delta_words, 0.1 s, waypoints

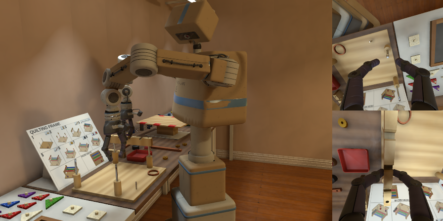R -208 382 1349, 1 100 -7, -39 -6 -92, 13, tips 0 -14 145, 0 15 145. L -211 366 1027, 2 100 -3, -56 -1 -83, 37, tips 0 27 146, 0 -27 146. Base. Camera 548, -1 18 98, 100 3 0

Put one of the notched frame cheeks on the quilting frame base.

R down 6 tipaway 0 close 13t500536476i500451460 L down 1 open 1t500499500i500500500 B500500500
